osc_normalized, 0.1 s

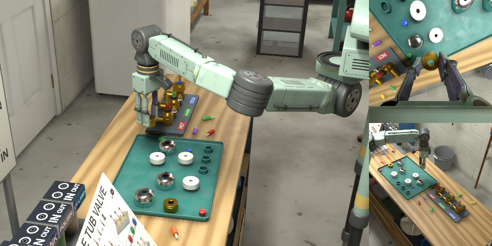R 748 142 141, 0 0 -100, 34 94 0, 37. Camera 205 1430 869, 28 -84 -47, -95 -32 1

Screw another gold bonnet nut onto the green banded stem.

[0.007, -0.076, 0.025, 0.005, 0.001, 0.112, 1.00]
